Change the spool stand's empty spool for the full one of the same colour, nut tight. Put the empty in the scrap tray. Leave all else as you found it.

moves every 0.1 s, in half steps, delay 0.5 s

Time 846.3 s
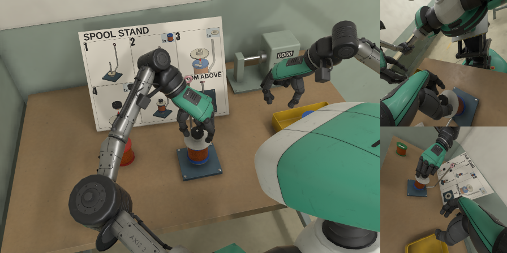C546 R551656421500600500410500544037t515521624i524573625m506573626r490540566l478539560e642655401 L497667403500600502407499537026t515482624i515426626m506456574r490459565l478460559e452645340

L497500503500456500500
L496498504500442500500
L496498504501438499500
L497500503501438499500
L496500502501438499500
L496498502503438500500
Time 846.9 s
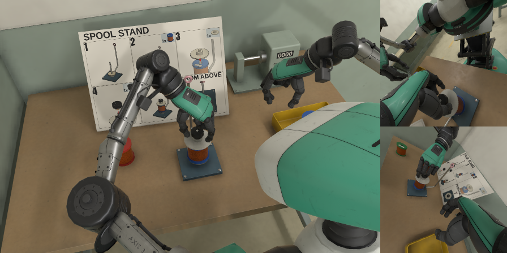C546 R551656421500600500410500544037t515521624i524573625m506573626r490540566l478539560e642655401 L497667403500600502404499528025t515481624i515426626m506456574r490460566l479461560e451645339

L499498501501438501500
L499498501500438500500
L497498503501456499500
L497500503i499503499
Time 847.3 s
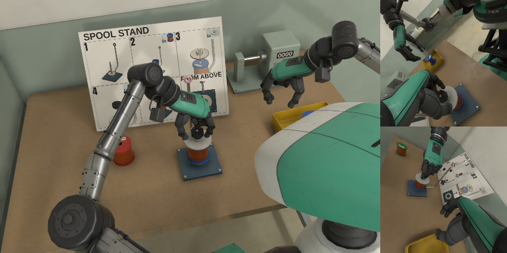C546 R551656421500600500410500544037t515521624i524573625m506573626r490540566l478539560e642655401 L496667404499600502402499483025t515481624i515426626m506456574r490460566l479461560e444646331

L499500501500496500500i499504499
hold
L499500501i499505499
hold
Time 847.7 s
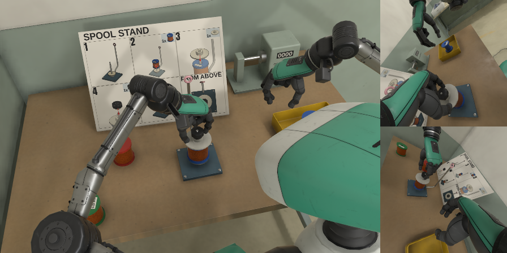C546 R551656421500600500410500544037t515521624i524573625m506573626r490540566l478539560e642655401 L496667404498600502419500442026t515481624i516423626m506456574r490460566l479461560e440646322

hold
Li500502500
Lt500496500i501500500
hold
L499500499t500496500
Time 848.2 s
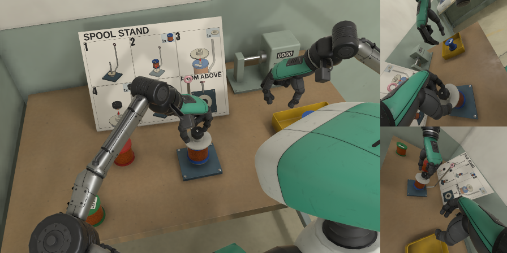C546 R551656421500600500410500544037t515521624i524573625m506573626r490540566l478539560e642655401 L496667405498600502421500438026t515481624i515424625m506456574r490460566l479461560e439645321

Lt500496500i500499500
hold
Lt500497500
Lt500497500
Lt500497500
Lt500497500
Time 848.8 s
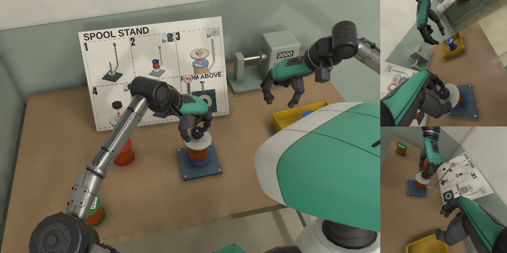C546 R551656421500600500410500544037t515521624i524573625m506573626r490540566l478539560e642655401 L496667405498600502421500438022t515477624i515423625m506456574r490460566l479461560e439646321

Lt500497500
Lt500497500
Lt500497500
hold
Lt500498500
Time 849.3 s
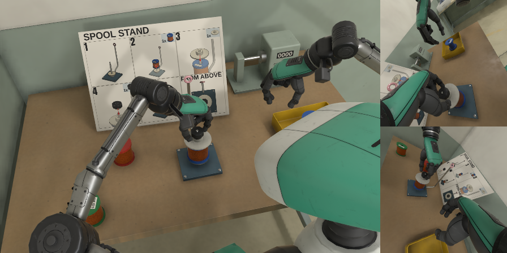C546 R551656421500600500410500544037t515521624i524573625m506573626r490540566l478539560e642655401 L496667405498600502421500438018t515472624i515422625m506456574r490460566l479461560e439646321

Lt500497500
hold
Lt500497500
Lt500501500i500501500
Lt500497499i500506500m500500499r500500499l500500499
Lt500496498m500500497r500500497l500500497
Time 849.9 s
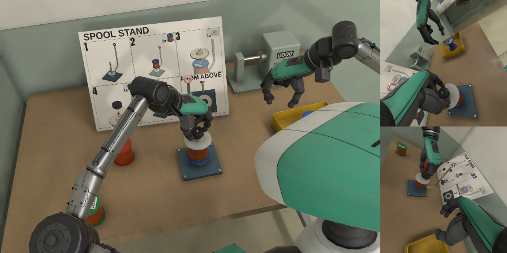C546 R551656421500600500410500544037t515521624i524573625m506573626r490540566l478539560e642655401 L496667405498600502421500438013t516467624i515422625m506456574r490460566l479461560e439646321

hold
Lt500495499i501506500m500500497r500500497l501500497
Li501506499m500500497r500500497l501499498
Lm500500497l501499498
Lm500500497r500500497l500499498
Lt500494498i500506499m500500497r500499498
Li500507499m500500497r500499498l500499498
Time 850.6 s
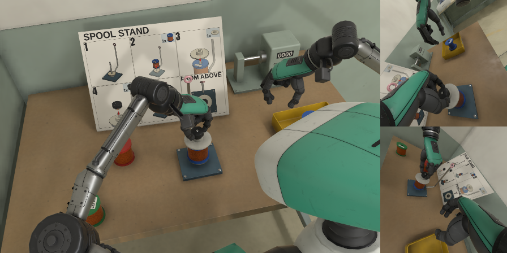C546 R551656421500600500410500544037t515521624i524573625m506573626r490540566l478539560e642655401 L496667405498600502421500438011t516466624i515423625m506456571r490460563l479461557e439646321

Lm500499498r500499498
Lm500499498
Lt500494498r500499498l500499499
L500498500i501508499
Lt500493498m500500499
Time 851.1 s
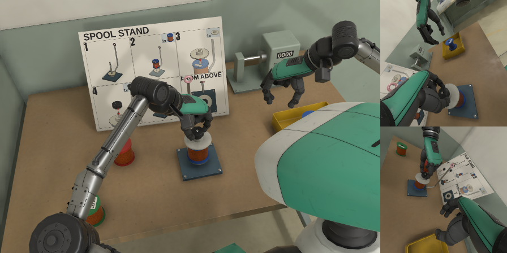C546 R551656421500600500410500544037t515521624i524573625m506573626r490540566l478539560e642655401 L496667405498600502421500438010t516465624i515424625m506456567r490460560l479460554e439646321

Lr499499499l500500499
Lm500500499
Li501509499
Lt500492498
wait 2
L500500500500506500500t500491497i500510499
L500500500500516500500
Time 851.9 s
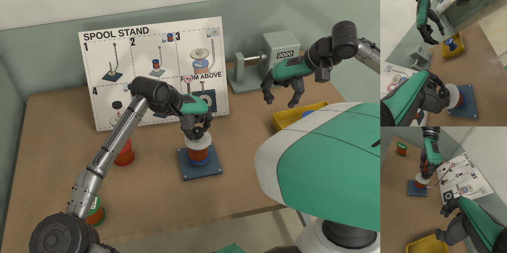C546 R551656421500600500410500544037t515521624i524573625m506573626r490540566l478539560e642655401 L496667405498600502421500438011t516465624i515424625m506455563r489457556l478458551e439646321

L500498500500520500500t500490497i501511498
L500498500500522500500
L501500499500522500500i502512498
L501500499500522500500t498488496i502512498
L501498499500522500500
L501498499500522500500
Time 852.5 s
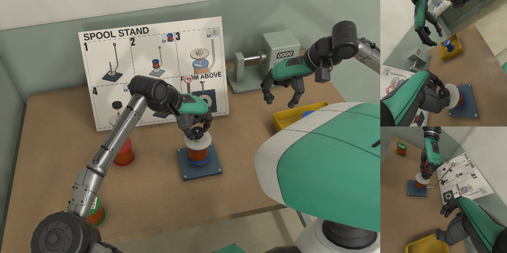C546 R551656421500600500410500544037t515521624i524573625m506573626r490540566l478539560e642655401 L496667405498600502417500444010t516465624i514424625m506455563r489457556l478458551e440646322

L500500500500522500500
L500500503500522500500
L500500500500522500500
L500500500500522500500
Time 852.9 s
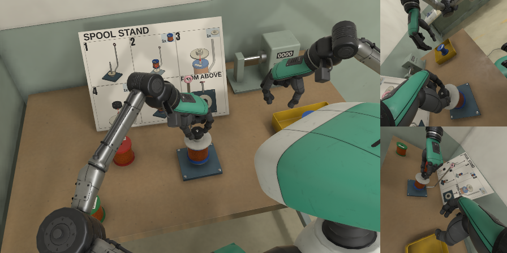C546 R551656421500600500410500544037t515521624i524573625m506573626r490540566l478539560e642655401 L496667405499600502409500458010t517465624i514425625m506455563r489457556l478458551e441647325

L501498501499522501500
L501498501499522501500
L500498500500520500500i501507499
L500498500500520500500t498489496
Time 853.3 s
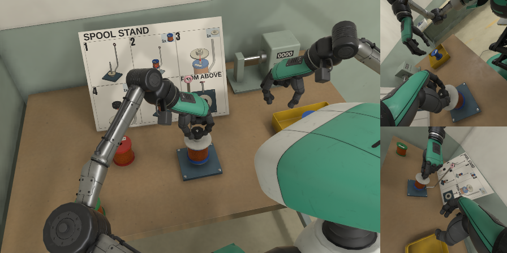C546 R551656420500600500410500544037t515521624i524573625m506573626r490540566l478539560e642655401 L496667404499600503403500474008t517464624i516428625m506455563r489457556l478458551e443648328

L501498501500522500500
L503498500500522500500
L501498499500522500500
L500498500500522500500t498488497i501507499
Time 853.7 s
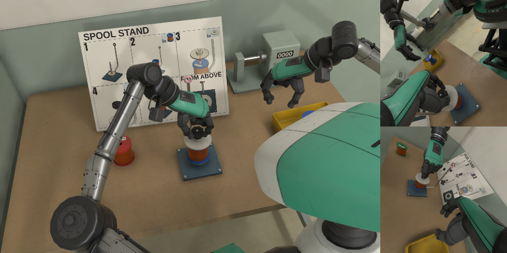C546 R551656421500600500410500544037t515521624i524573625m506573626r490540566l478539560e642655401 L495667404499600502400500490006t517464624i516429625m506455563r489457556l478458551e445648331

L501498501500522500500t498488496i500505499
L503498500499522501500
L503498500499522501500t499488496i500504499
L503498500500522500500i500504499
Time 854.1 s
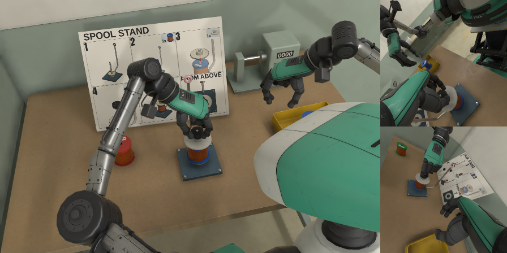C546 R551656421500600500410500544037t515521624i524573625m506573626r490540566l478539560e642655401 L495667404500600502400500506004t516462623i516432624m506455563r489457556l478458551e447649334

L503498500501514501500i500504499
L504498498501506501500
L504498498500502500500t498489496i500504499
hold
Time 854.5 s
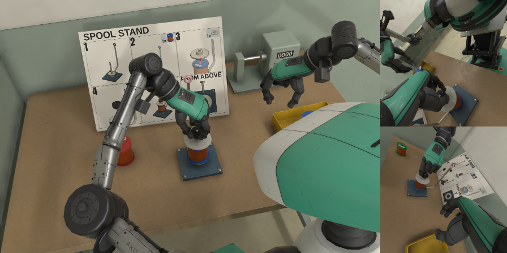C546 R551656421500600500410500544037t515521624i524573625m506573626r490540566l478539560e642655401 L494667404500600502403500522000t516460623i516435624m506455563r489457556l478458551e450649338

hold
L506498500500508500500i501504499
L504498501500520500500t499490496
L504498501500528500500
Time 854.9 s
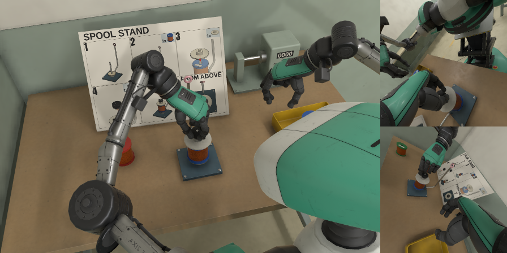C546 R551656421500600500410500544037t515521624i524573625m506573626r490540566l478539560e642655401 L494667403500600502405499531000t516458623i516436624m506455563r489457556l478458551e451648340

L504498498500530500500t500491497i500504499
L504498498501530501500
L503498500501530501500i500502500
L501496501499530501500t499493498i500502500
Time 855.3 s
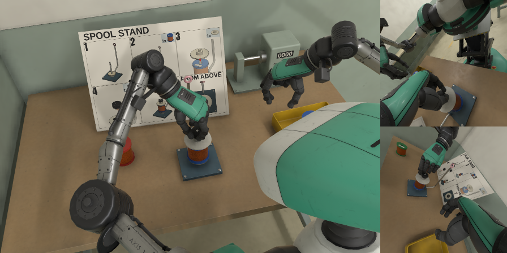C546 R551656421500600500410500544037t515521624i524573625m506573626r490540566l478539560e642655401 L494667403500600502406500535000t516457623i516437623m506455563r489457556l478458551e452648340

L500500500500498500500
L501500499t498494498i500503499
Lt498494498i500504499
Lt499494498
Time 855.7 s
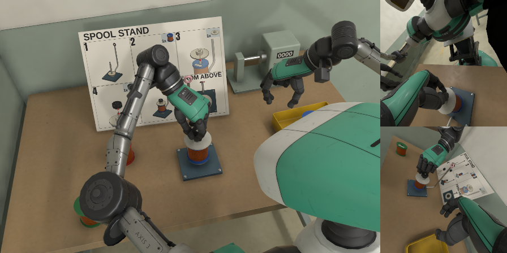C546 R551656421500600500410500544037t515521624i524573625m506573626r490540566l478539560e642655401 L494667403501600502416500555000t518453622i517441623m506455563r489457556l478458551e455648344

L501498501i501505499
hold
L501500499t498500499i500502499m500500501r500500501l500500501
Lt497515502i499494501m500500504r501502503
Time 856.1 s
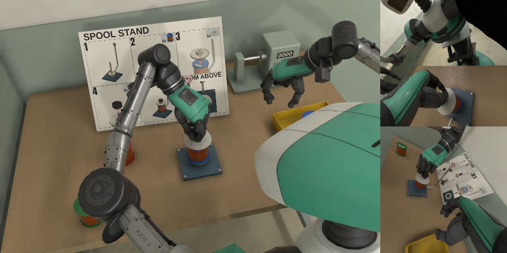C546 R551656421500600500410500544037t515521624i524573625m506573626r490540566l478539560e642655401 L494668403501600502417500557000t518451622i516440623m506455563r489457556l478458551e455645344

Lt498527502i499487502m500500507r501503506l501502504
Lt497528502i499487502m500501509r500502507l501503507
Lt499520501r500500506l501502506
Lt500508500m500501504
Lt500502500m500500502r500500502l500500502
L500498500t500499500
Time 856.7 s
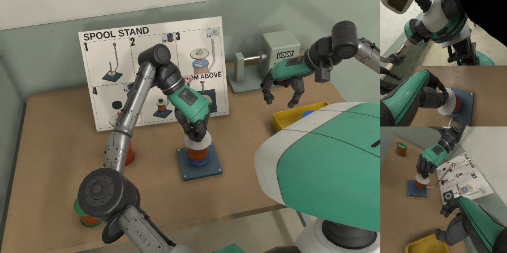C546 R551656421500600500410500544037t515521624i524573625m506573626r490540566l478539560e642655401 L494668403501600502417500556000t517453622i516439624m506456564r490458558l478458552e455645344

hold
hold
hold
L500500500500490500500
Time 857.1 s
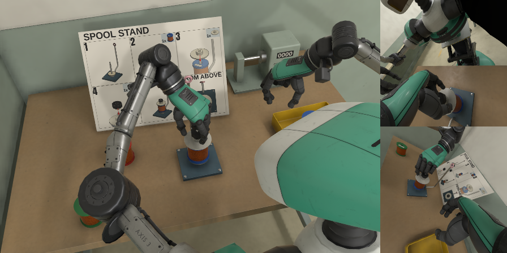C546 R551656421500600500410500544037t515521624i524573625m506573626r490540566l478539560e642655401 L494668403501600502417500556025t515482625i515426625m506457573r490460565l479461559e455645344

L500500503500466500500
L499500504500448500500
L497498506501440499500
L497498506501438499500
L499498504501438499500
L499498504503438500500
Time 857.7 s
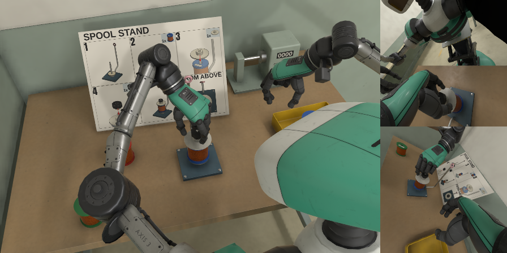C546 R551656421500600500410500544037t515521624i524573625m506573626r490540566l478539560e642655401 L494668403501600502416500554025t515481625i515426626m506457574r490460566l478461560e455645344

L499500507503436500500
L496500510501436499500i498503499
L494502506501446499500i498506499
L493500504503468500500i498508499
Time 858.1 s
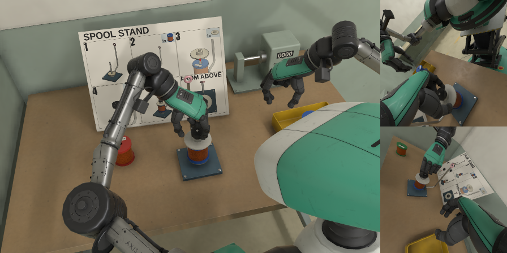C546 R551656421500600500410500544037t515521624i524573625m506573626r490540566l478539560e642655401 L493668404500600502401500515025t515481625i515425626m506457574r490460566l478461560e448647336

L496500504i499510499
L499500499500504500500i500511499
Li501512499
L497500497i501512499
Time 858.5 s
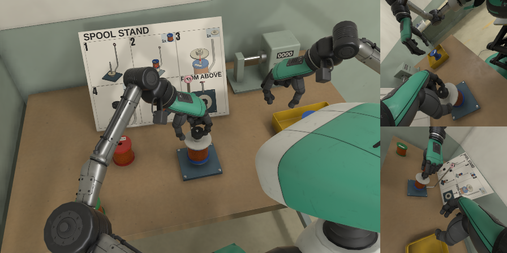C546 R551656421500600500410500544037t515521624i524573625m506573626r490540566l478539560e642655401 L494667405499600502405500470027t515481625i516420626m506457574r490460566l478461560e442648327

Li502513499
Li502513499
L496500496499502501500t500506500i502507499
L496500496499506501500t500510500i502502499
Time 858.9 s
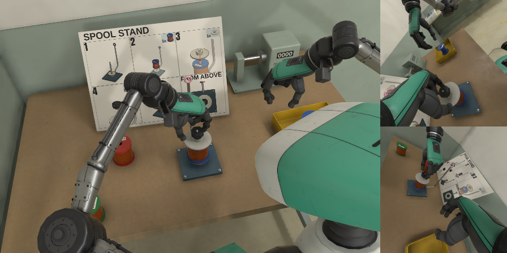C546 R551656421500600500410500544037t515521624i524573625m506573626r490540566l478539560e642655401 L494667406499600503409500458027t515481625i514421625m506457574r490460566l478461560e441648325

L496500496500510500500i502501499
L497500497500510500500
L499500499500510500500i501502500
L500500497500510500500i501502500
L500500497499510501500
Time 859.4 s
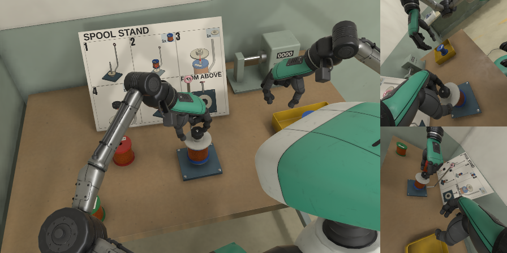C546 R551656421500600500410500544037t515521624i524573625m506573626r490540566l478539560e642655401 L494667406499600503409500459030t515484625i514421626m506457574r490460566l478461560e441648325

L499500499499510501500i501501501
L499498499500510500500
L500498497500508500500i501501501
Li500501500
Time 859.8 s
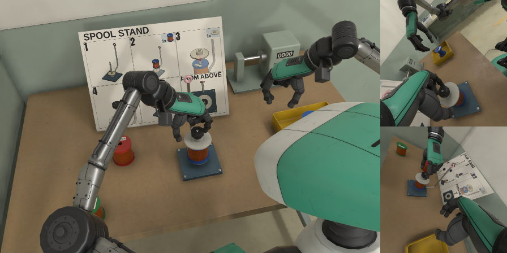C546 R551656421500600500410500544037t515521624i524573625m506573626r490540566l478539560e642655401 L494667405500600503406501465038t515491625i515418625m506457574r490460566l478461560e442648326

hold
Li500500499
hold
Li499500500
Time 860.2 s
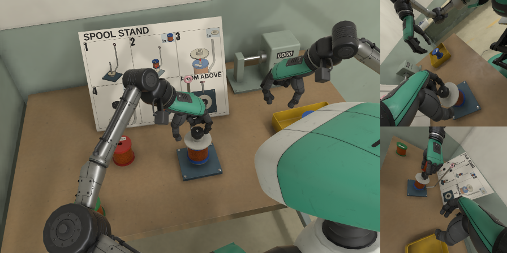C546 R551656421500600500410500544037t515521624i524573625m506573626r490540566l478539560e642655401 L494667405500600503404500471039t515491624i516417626m506457574r490460566l478461560e443649327

Li499499500
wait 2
L500500500500496500500
L500500500500484500500
L500500500500476500500
L500498500500476500500
L500498500
hold
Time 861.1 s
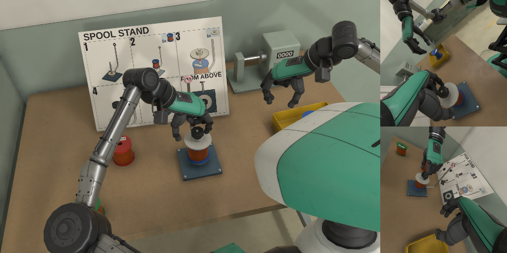C546 R551656421500600500410500544037t515521624i524573625m506573626r490540566l478539560e642655401 L494667405499600502404500472040t515491624i515416625m506457574r490460566l478461560e443649328

hold
hold
L497498500
hold
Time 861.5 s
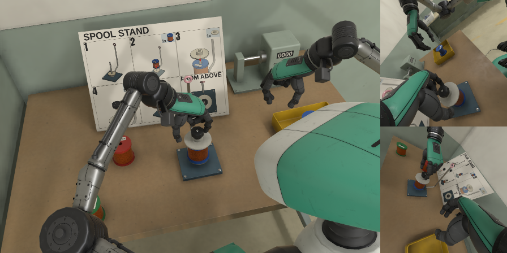C546 R551656421500600500410500544037t515521624i524573625m506573626r490540566l478539560e642655401 L494667405499600502409500459040t515491624i515416625m506457574r490460566l478461560e441648325

L500500500
hold
hold
hold
Lt500496500i500505500
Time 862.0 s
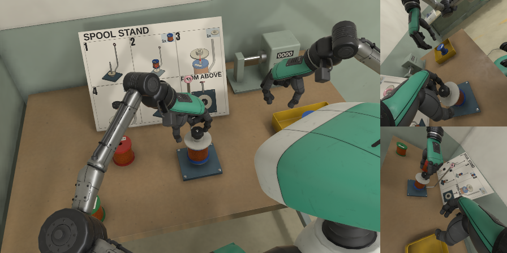C546 R551656421500600500410500544037t515521624i524573625m506573626r490540566l478539560e642655401 L493667405499600502409500458040t515491624i515416625m506457574r490460566l478461560e441648325

hold
Lt500496500i500501500
Lt500496500
hold
Lt500497500
Lt500496500
hold
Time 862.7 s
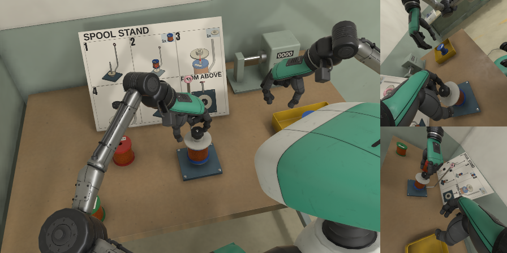C546 R551656421500600500410500544037t515521624i524573625m506573626r490540566l478539560e642655401 L494667406499600502409500458036t515488625i515418625m506457574r490460566l478461560e441648325

Lt500496500
Lt500497500
Lt500496500
hold
Lt500496500
Lt500496500
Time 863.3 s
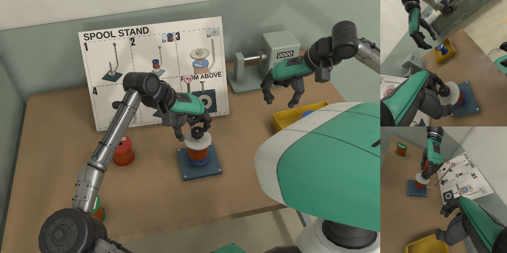C546 R551656421500600500410500544037t515521624i524573625m506573626r490540566l478539560e642655401 L493667406499600502409500458030t515482625i515417625m506457574r490460566l478461560e441648325

Lt500496500
Lt500496500
Lt499496500
hold
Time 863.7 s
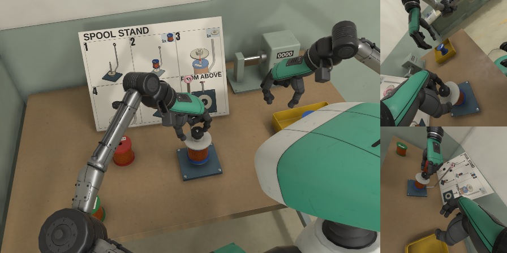C546 R551656421500600500410500544037t515521624i524573625m506573626r490540566l478539560e642655401 L493667405499600502409500458026t515478625i515417625m506457574r490460566l478461560e441648325

Lt500496500
hold
Lt500497500
Lt500496500
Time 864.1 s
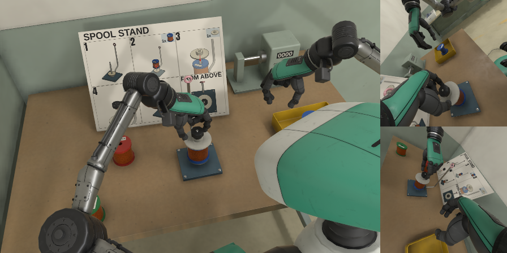C546 R551656421500600500410500544037t515521624i524573625m506573626r490540566l478539560e642655401 L493667405499600502409500458021t515473625i515417625m506457574r490460566l478461560e441648325

hold
Lt500496500
Lt500496500
Lt500496500
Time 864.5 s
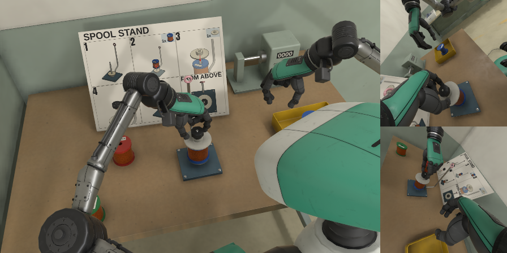C546 R551656421500600500410500544037t515521624i524573625m506573626r490540566l478539560e642655401 L493667406499600502409500458017t515469625i515417625m506457574r490460566l478461560e441648325

Lt500496500
Lt500496500
Lt500496500
Lt500498499i500503500
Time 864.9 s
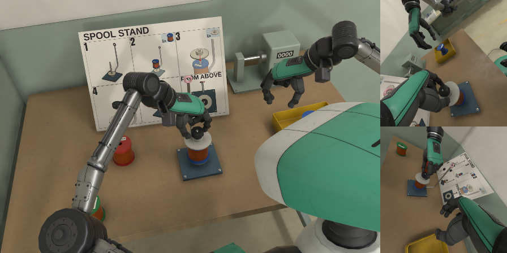C546 R551656421500600500410500544037t515521624i524573625m506573626r490540566l478539560e642655401 L493667406499600502409500458013t515464625i515417625m506457574r490460566l478461560e441648325

Lt501494497i501508500m500500498r500500498l500500498
Lt501489495i501513499m500500497r500500497l501500497
Li501514499m500500497r500500497
Lt501489496m500500497r500500497l501499497
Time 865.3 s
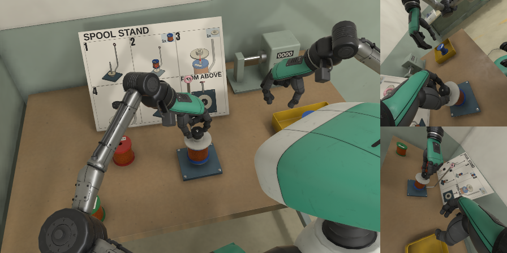C546 R551656421500600500410500544037t515521624i524573625m506573626r490540566l478539560e642655401 L493667405499600502409500458009t515460625i515417625m506457574r490460566l478461560e441648325

Lm500500497r500500497
Lm500500497r500500497l501499498
Lm500500497r500500497l500500498
hold
Lm500500497r500499497l500500498
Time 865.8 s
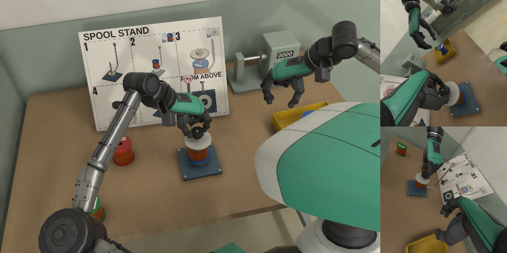C546 R551656421500600500410500544037t515521624i524573625m506573626r490540566l478539560e642655401 L493668406499600502409500458007t515459624i515419625m506456571r490460563l479461557e441648325

hold
Lm500500497l500499498
hold
Lm500499498r499499499l500499499
hold
